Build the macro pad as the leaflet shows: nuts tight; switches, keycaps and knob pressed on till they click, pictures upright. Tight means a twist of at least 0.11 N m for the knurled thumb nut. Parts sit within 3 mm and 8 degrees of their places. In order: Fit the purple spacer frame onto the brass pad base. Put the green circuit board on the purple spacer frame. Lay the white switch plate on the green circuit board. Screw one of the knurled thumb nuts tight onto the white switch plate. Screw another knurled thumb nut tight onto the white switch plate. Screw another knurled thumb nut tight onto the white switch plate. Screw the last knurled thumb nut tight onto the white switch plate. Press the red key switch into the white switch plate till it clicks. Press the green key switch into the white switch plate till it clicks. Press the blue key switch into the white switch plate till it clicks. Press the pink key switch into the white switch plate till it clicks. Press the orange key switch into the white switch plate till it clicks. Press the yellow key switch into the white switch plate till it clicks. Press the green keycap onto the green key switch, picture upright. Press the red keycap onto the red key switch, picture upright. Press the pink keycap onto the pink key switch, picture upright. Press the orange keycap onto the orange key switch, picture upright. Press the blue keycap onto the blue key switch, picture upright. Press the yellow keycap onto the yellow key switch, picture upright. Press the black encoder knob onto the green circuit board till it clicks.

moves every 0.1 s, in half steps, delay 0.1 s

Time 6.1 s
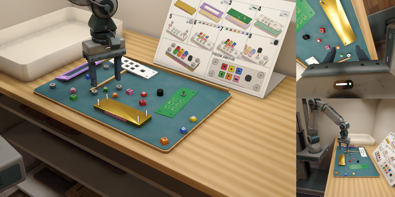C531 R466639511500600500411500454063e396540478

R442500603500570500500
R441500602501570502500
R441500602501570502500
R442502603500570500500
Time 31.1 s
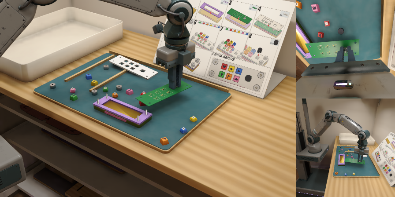C531 R516645512500600500582500558011e432563497

R418494428498608501500
R419498429498608501500
R425500435498600501500
R435506445500584500500
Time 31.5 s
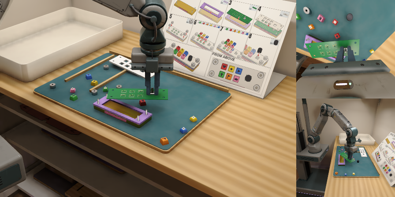C531 R499643497500600500599500486011e417552494

R452512458498564501500
R471514475498538501500
R487512489498518501500
R495510496500506500500
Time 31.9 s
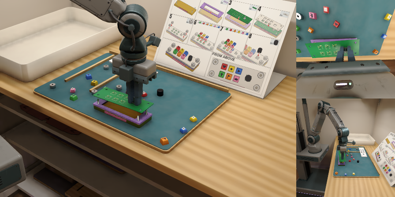C531 R489645489500600500582500443011e410547492

R497508499
R500504500500502500500
hold
hold
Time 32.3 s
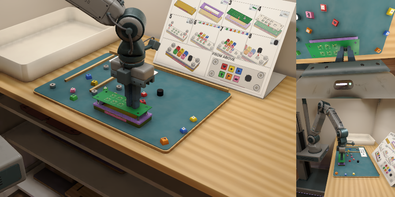C531 R488647488500600500580500440011e410547493

hold
R500500500
R500504500
R500508500
R500510500
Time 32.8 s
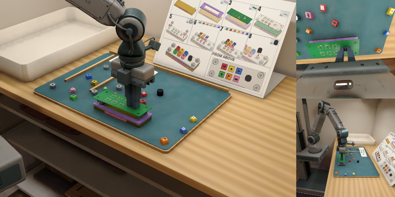C531 R488647488500600500580500440011e410548493

R500508500
R500508500
R500510500
R500510500
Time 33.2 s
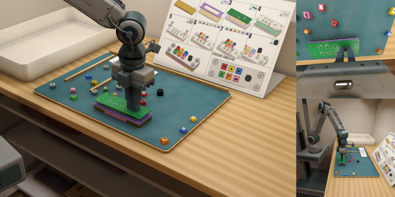C531 R488649488500600500580500440011e411548493

R500510500
R500510500
R499510498
R499508498
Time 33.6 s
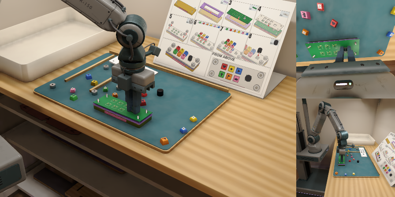C531 R488651488500600500580500440011e412549494

R500508500
hold
R500500500
hold
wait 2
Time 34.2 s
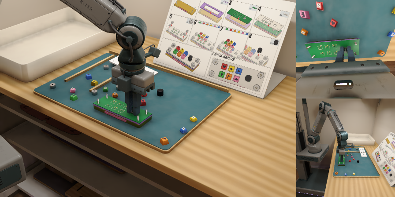C531 R488652488500600500580500440011e412549494

hold
hold
R500500500500500500513
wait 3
R500498500
R500484500
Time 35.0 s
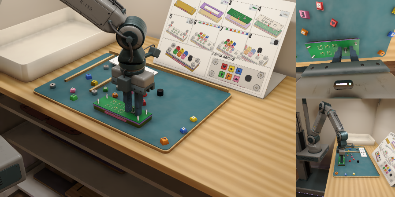C531 R488652488500600500580500440024e412549494

R500466504500498500500
R499446519500488500500
R499440542501476502500
R499458577504454502500
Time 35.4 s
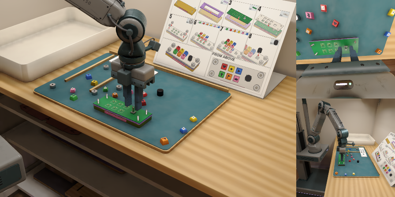C531 R488646489500600500582500442024e410547493

R497484606504436502500
R495500621504426502500
R494500624504424502500
R496500623506424503500
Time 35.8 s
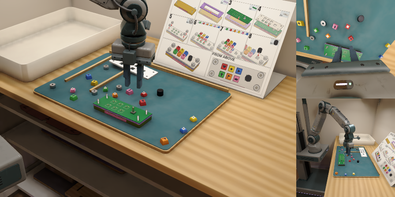C531 R487640509498600501598502479024e408548496

R497500625506424503500
R497502625508426502500
R496502623507426500500
R496502620507426500500
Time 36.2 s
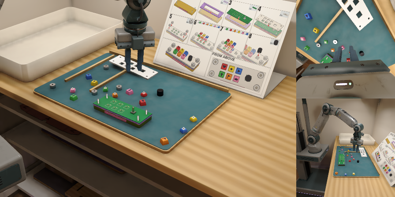C531 R487640534495600503595504532024e412552503

R496508616507430500500
R497522594507442500500
R498534571507458500500
R499534538504476500500
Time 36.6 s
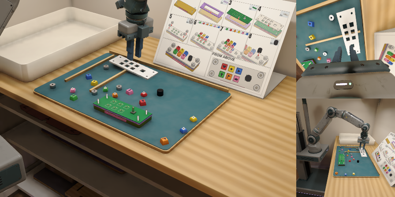C531 R486642557493600505569501573024e418559511

R500524516502490499500
R499514503
R499508503
R501506502501500502500
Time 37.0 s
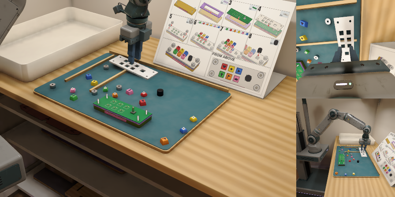C531 R486647562493600506560500580024e421562514

hold
hold
hold
R499498498499500498540
R499500498500500500540
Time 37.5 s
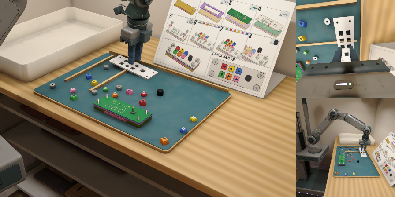C531 R486648562492599506560500580024e421563514

R500500500500500500540
R500500500500500500540
R500500500500500500540
R500498500500500500527
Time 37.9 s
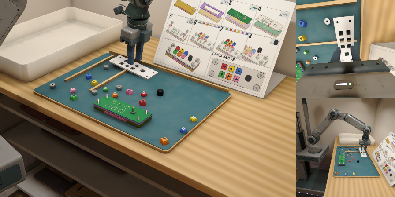C531 R486648562492600506560500580047e421563514

hold
R500500500
R500502500
R500514500
